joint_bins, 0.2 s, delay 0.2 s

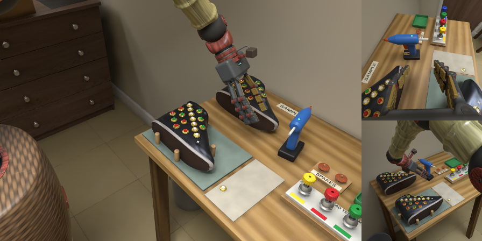R joints -10 48 13 77 -57 49 -62, 778 -43 138, 23 -59 -77, -92 -40 3, 72. Torso joints 265. Camera 226 -577 694, 38 68 -63, 88 -48 0

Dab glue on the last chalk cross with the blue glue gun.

128 148 127 109 107 145 140 139 128
